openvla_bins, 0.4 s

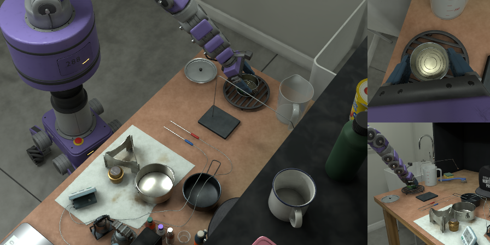R 244 -153 1830, 61 56 56, -20 79 -58, 80. Base. Camera 2306, 2 -59 -81

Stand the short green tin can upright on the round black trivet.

128 129 129 128 128 128 190 128 128 128
